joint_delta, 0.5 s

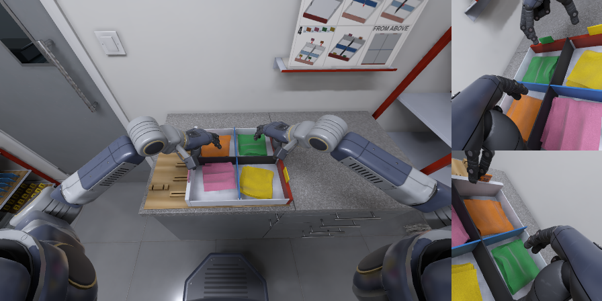R joints 62 70 -88 113 57 -56 18, 491 -149 173, 15 4 -99, 82 56 15, 85, tips 15 -2 125, 24 97 126, 6 98 126, -10 40 67, -21 39 60. L joints 49 58 -77 118 53 -73 17, 444 66 182, 8 -7 -99, -73 67 -11, 96, tips 15 10 123, 24 -104 125, 7 -104 126, -10 -40 66, -21 -39 60. Torso joints 657. Base. Head 0 52. Camera 109 0 641, 61 0 -79, 0 -100 0

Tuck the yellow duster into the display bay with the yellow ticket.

R511508464475599577287480t500510499i500488500m500487500r500500499l500500499 L499501501499501499500500t500500500i500500500m500500500r500499500l500500500 B500500500
